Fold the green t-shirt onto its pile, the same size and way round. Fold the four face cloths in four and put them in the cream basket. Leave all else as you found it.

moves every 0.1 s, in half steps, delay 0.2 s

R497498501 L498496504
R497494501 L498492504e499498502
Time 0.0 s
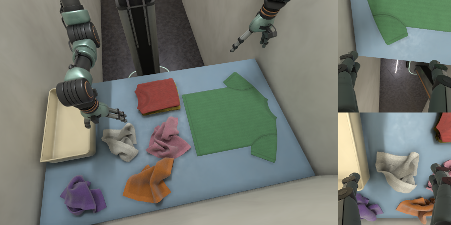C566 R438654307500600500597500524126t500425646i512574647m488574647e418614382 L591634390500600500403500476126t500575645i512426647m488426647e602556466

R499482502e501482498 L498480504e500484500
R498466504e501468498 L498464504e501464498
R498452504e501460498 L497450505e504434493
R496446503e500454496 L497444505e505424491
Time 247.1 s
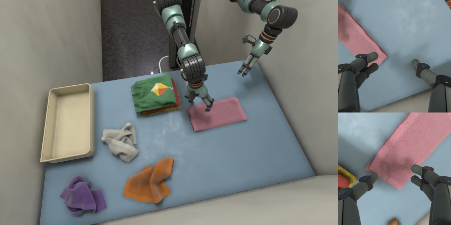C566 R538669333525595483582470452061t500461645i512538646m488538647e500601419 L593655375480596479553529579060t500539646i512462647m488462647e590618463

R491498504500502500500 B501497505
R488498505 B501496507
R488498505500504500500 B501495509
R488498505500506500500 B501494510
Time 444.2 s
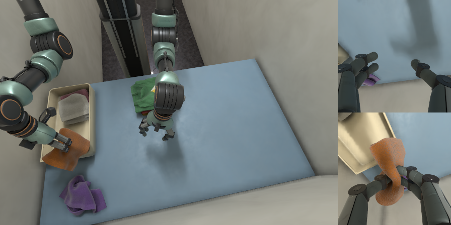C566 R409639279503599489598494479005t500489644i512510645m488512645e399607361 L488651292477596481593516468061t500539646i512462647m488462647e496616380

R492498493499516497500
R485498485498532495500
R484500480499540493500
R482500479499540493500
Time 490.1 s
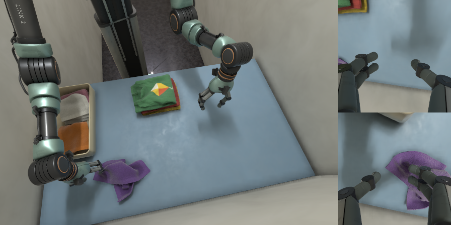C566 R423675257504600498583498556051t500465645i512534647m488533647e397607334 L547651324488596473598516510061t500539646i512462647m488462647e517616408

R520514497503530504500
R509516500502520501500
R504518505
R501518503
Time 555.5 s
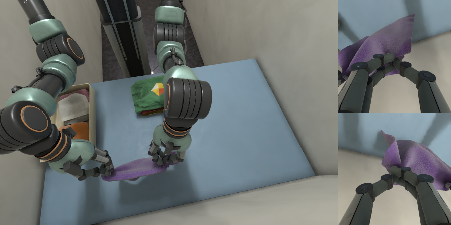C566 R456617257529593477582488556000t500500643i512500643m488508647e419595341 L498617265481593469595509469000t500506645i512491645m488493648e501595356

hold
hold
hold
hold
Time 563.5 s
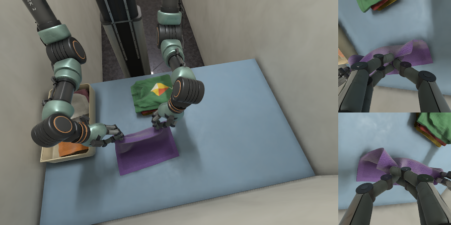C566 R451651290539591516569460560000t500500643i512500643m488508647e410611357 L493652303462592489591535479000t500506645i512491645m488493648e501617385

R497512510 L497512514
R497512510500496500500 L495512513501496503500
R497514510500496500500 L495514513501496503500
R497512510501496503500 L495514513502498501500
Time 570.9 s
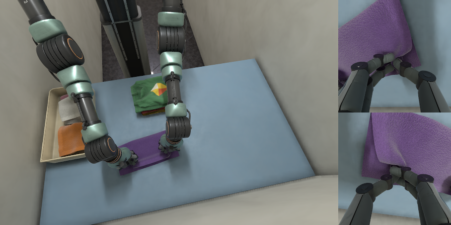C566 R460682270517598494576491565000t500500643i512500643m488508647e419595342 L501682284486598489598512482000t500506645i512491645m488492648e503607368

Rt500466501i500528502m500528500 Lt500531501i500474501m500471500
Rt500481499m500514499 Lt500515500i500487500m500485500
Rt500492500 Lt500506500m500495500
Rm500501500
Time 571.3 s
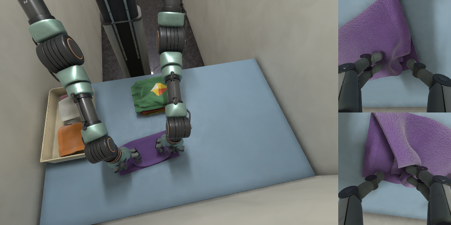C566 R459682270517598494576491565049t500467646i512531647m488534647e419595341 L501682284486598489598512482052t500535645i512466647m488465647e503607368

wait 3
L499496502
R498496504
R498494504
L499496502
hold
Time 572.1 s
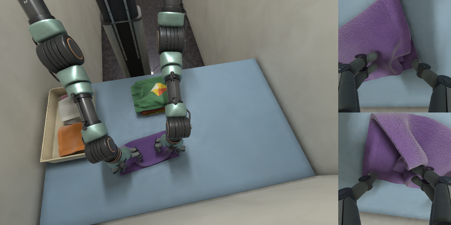C566 R459682270517598494576491565063t500459646i512539646m488540646e419595341 L501682284486598489598512482063t500541645i512461647m488460647e503607368

hold
R498494504 L500496504
L500494504
R498494504
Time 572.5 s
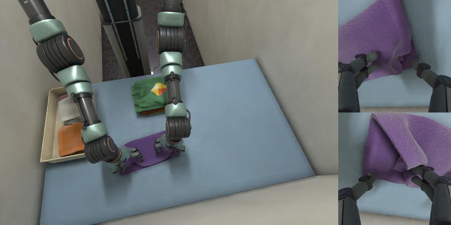C566 R459682270517598494576491565063t500459646i512539647m488540646e419595342 L501682284486598489598512482063t500541645i512461647m488460647e503607368

R500494504 L499494502
R498494504 L499494502
R498494504 L500492500
R498492504 L501492503
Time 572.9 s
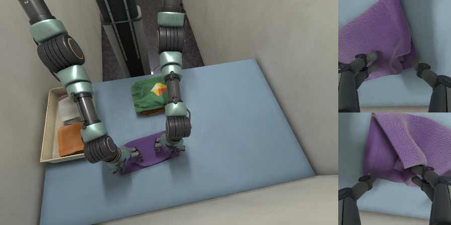C566 R459681270517598494576491565063t500459646i512539647m488540646e419596342 L501681284486598489598512482063t500541645i512461647m488460647e502607369

R498492504 L501492503
R498492504 L501494503
R496492503 L501494503
R496492503 L501492503
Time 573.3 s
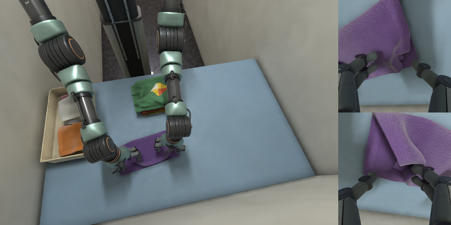C566 R459680270517598494576491565063t500459646i512539647m488540646e419597343 L501680284486598489598512482063t500541645i512461647m488460647e502607369

R498492504 L501492503
R498490504 L501490503
R498490504 L501490503
R496490503 L501492503
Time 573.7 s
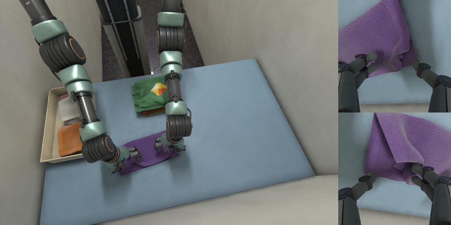C566 R459679270517598494576491565063t500459646i512539647m488540646e419597344 L501679284486598489598512482063t500541645i512461647m488460647e502608369

L501494503
hold
hold
hold
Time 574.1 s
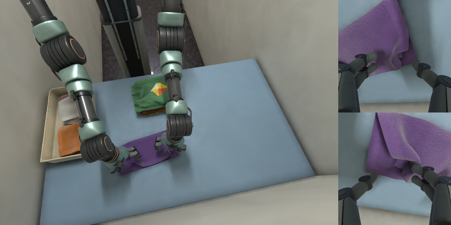C566 R459678270517598494576491565063t500459646i512539647m488540646e419598344 L501678284486598489598512482063t500541645i512461647m488460647e502608370

hold
hold
hold
R499498502
hold
hold
R501496503
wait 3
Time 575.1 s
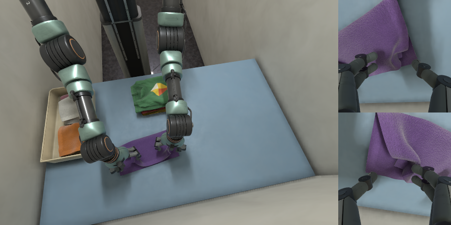C566 R459678269517598494576491565063t500459646i512539647m488540646e419598344 L501678284486598489598512482063t500541645i512461647m488460647e502608370

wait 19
R496486503i500502500m500501500 L499488502
R496476503 L499478502
R496474503 L501474503
R498474504 L501474503
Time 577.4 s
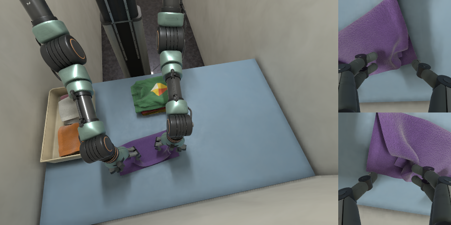C566 R459676269517598493576491565064t500459646i512539647m488540646e419598344 L501676284486598489598512482063t500541645i512461647m488460647e502608370

R498476504 L501474503
R498480504501502498500 L501474503
R499482502502504496500 L502474505499500502500
R501482503505506496500 L503472506496498503500
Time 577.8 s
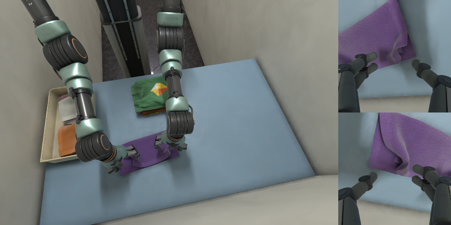C566 R458671269517598493576491565065t500459646i512540647m488540646e419600346 L502671284486598489598512482063t500541645i512461647m488460647e502608370

R500482504506508494500 L506470510496496503500
R502482505506510494500 L506470510495494504500
R501486507506510494500 L507470513495494504500
R501486507506508494500 L507470515495496504500
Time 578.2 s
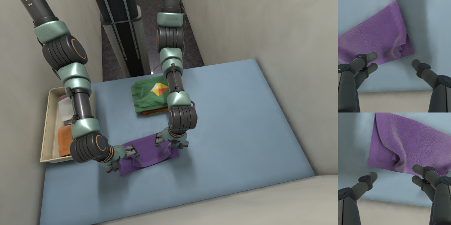C566 R458668270521598496578486560065t500459646i512540647m488540646e418600346 L503666285485598487598513484063t500541645i512461647m488460647e502610372

R502486508506508494500 L507470515495496504500
R502486508506508494500 L508468518495496504500
R504488509507510495500 L510466519496496503500
R503490511507508495500 L511468522498496504500
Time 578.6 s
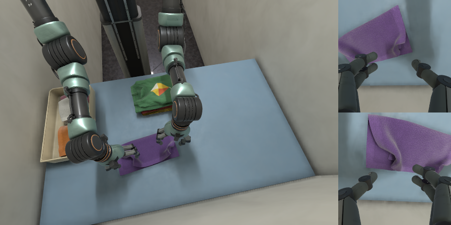C566 R459666271525597498581480555065t500459646i512540647m488540646e418601347 L504660288482597482598516487063t500541645i512461647m488460647e503612376

R506490510506508494500 L511466522495496504500
R506492510506508494500 L511468522495496504500
L506480515
hold
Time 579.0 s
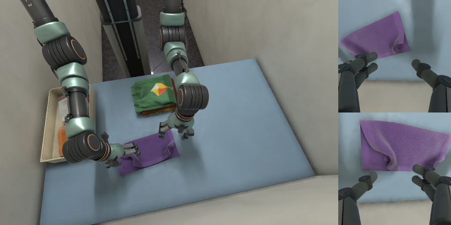C566 R461664273528596501584474548065t500459646i512540647m488540646e417601347 L507653292480596479598518489063t500541645i512461647m488460647e504615381

L499498502
hold
R498498504
hold
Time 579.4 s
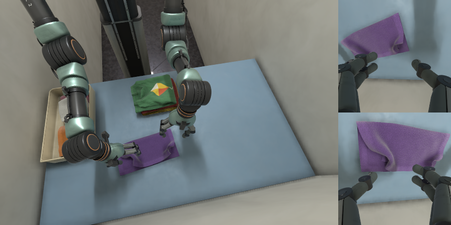C566 R461664273529596502584473547065t500459646i512540647m488540646e417601347 L507651293479595478598519490063t500541645i512461647m488460647e505615382

R498498504
R493498501500502500500 B499500502
R487498500500504500500 B499500506
R480498498 B499501509
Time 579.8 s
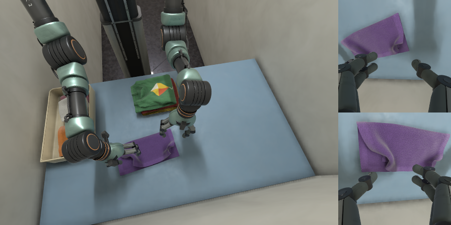C566 R461664273529596502584473547065t500459646i512540647m488540646e417601347 L507651293479595478598519490063t500541645i512461647m488460647e505615382

R477496496498504499500 B498501511
R473498495500506500500 B498501513
R466498495500506500500 B497501515
R461496492500506500500 B497501518
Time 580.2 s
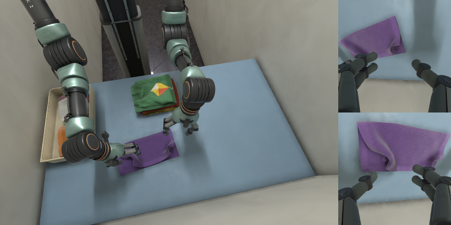C566 R461664273530595502584473546065t500459646i512540647m488540646e417603347 L511651296480595478598519493063t500541645i512461647m488460647e506615384

R458498493500508500500 B497501519
R456498492500508500500 B497501521
R454500493500508500500 B496501522
R451498489500510500500 B496501523
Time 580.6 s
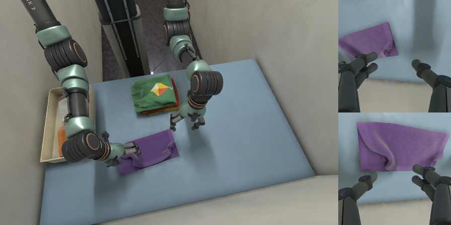C566 R461664273530595502584473546065t500459646i512540647m488540646e416604347 L518651301481595477598519498063t500541645i512461647m488460647e509615388

R448496490500510500500 B496501524
R450496491500508500500 B496501524
R450498491500508500500 B496501524
R450498491500510500500 B497501523
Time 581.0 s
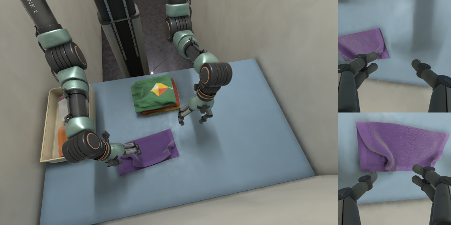C566 R461664273530595502584473547065t500459646i512540647m488540646e415607347 L526651308483595476598519505063t500541645i512461647m488460647e511615395

R453498490500510500500 B497501522
R455498491500508500500 B497501521
R459498491500506500500 B497501519
R463498493500506500500 B497501518
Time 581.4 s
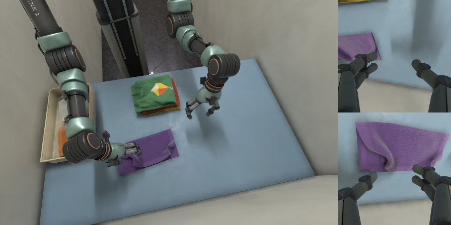C566 R462664273530595502584473547065t500459646i512540647m488540646e414609346 L534651315485595474598519511063t500541645i512461647m488460647e513615401

R467498493500506500500 B497501516
R472498496500506500500 B497501514
R477498496 B498501511
R483498498500504500500 B499500508
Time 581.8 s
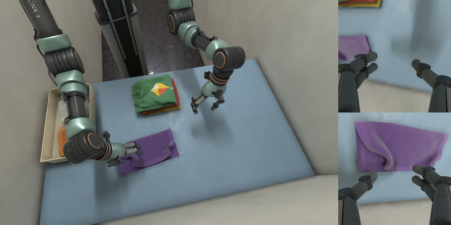C566 R462664273530595503584473547065t500459646i512540647m488540646e412610345 L539651321486595474597519516063t500541645i512461647m488460647e514615406

R489498499 B499500505
R494498499
hold
hold
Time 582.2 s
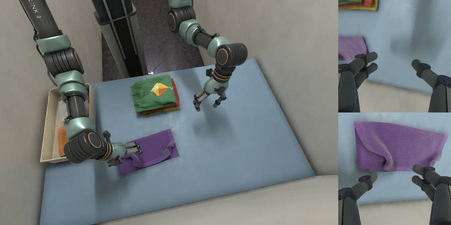C566 R462664273530595503584473547065t500459646i512540647m488540646e412610345 L542651324486595473597519518063t500541645i512461647m488460647e515615408

hold
R513506509500502504500
R526512519500506509500
R533516523500508512500
R530516521500506512500
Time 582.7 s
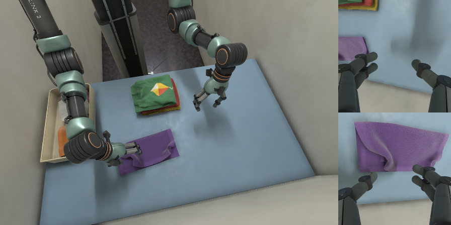C566 R463664274529596502585474546065t500459646i512540647m488540646e412610345 L542651324487595473597519518063t500541645i512461647m488460647e515615408

R528516520499506511500
R526518519499506511500
R523518517500508512500
R521516516500508512500
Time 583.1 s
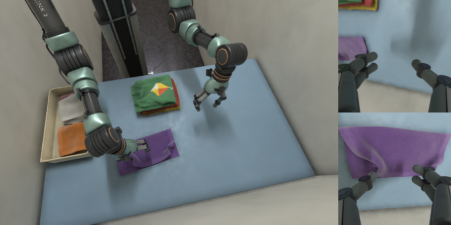C566 R469668278521598501589481542065t500459646i512540646m488540646e420610348 L542651324487595473597519518063t500541645i512461647m488460647e515615408

R519518515500506512500
R518518512499506511500
R515518510499506511500
R512518511500508512500
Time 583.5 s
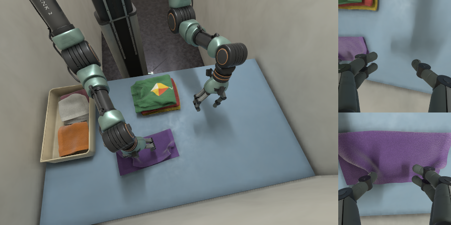C566 R474673281512599501592488537065t500459646i512540647m488540646e427609350 L542651324487595473597519518063t500541645i512461647m488460647e515615408

R509520509500508512500
R508520507499506511500
R504520505
R503518504
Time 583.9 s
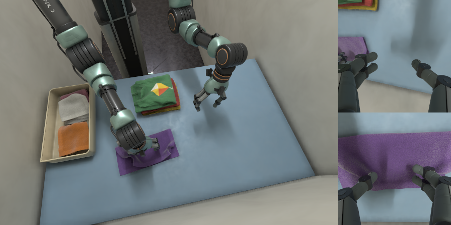C566 R476677283504600500595496532065t500459646i512540647m488540646e432606349 L542651324487595473597519518063t500541645i512461647m488460647e515615408

R501520503500500500500
R500520504
R498522504
R499520502
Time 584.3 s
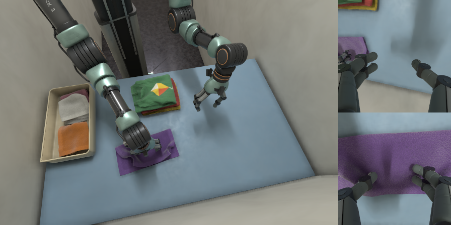C566 R477682283501600500595499531065t500459646i512540647m488540646e433604348 L542651324487595473597519518063t500541645i512461647m488460647e515615408

R499512502
hold
hold
hold
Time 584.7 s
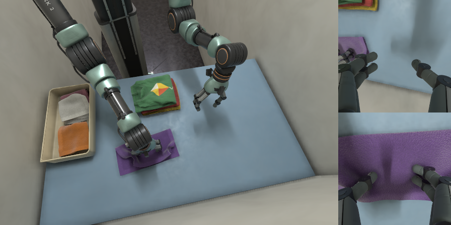C566 R478685283501600500595499531065t500459646i512540646m488540646e434603346 L542651324487595473597519518063t500541645i512461647m488460647e515615408

hold
Rt500499500m500500501
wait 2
Rt500505500i500495500m500495500
hold
Rm500495500
Rt500505500i500495500m500495500
Rt500505500i500495500m500495500
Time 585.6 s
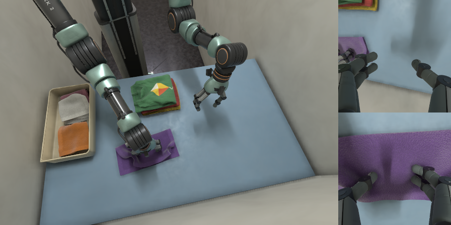C566 R478685283501600500595499531062t500460646i512539646m488538647e434603346 L542651324487595473597519518063t500541645i512461647m488460647e515615408

Rt500505500m500495500
Rt500505500i500495500m500495500
Rt500505500i500495500m500495500
Rt500505500m500495500
Rt500505500i500495500m500495500
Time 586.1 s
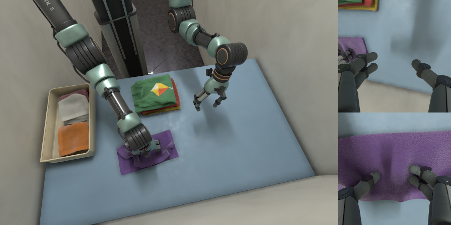C566 R478685283501600500595499531053t500464646i512534646m488534647e434603346 L542651324487595473597519518063t500541645i512461647m488460647e515615408

Rt500505500i500495500m500495500
Rt500505500m500495500
Rt500505500i500495500m500495500
Rt500505500i500495500m500495500
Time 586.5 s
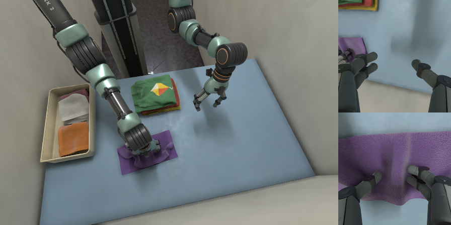C566 R478685283501600500595499531046t500468646i512530646m488530647e434603346 L542651324487595473597519518063t500541645i512461647m488460647e515615408

Rt500505500m500495500
Rt500506500i500495500m500495500
Rm500495500
Rt500506500i500496500m500495500
